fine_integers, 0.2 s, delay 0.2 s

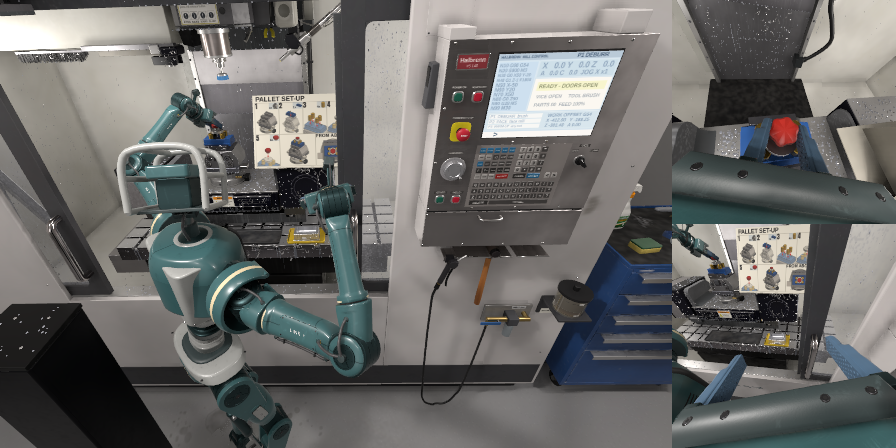R 334 -211 1453, 52 76 -39, 85 -50 17, 110. L 416 630 1447, 67 36 -65, 47 -88 0, 35. Base. Camera -171 -826 1886, 55 63 -55, 74 -67 -3
33390,-21073,145254,-19459,-12666,-14146,11000,41600,62973,144703,-26018,-6538,-12044,3452,0,0,0

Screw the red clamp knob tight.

33364,-21010,145272,-19473,-12671,-14153,11000,41424,63307,144494,-29210,2808,-13600,2408,-3,1,-2
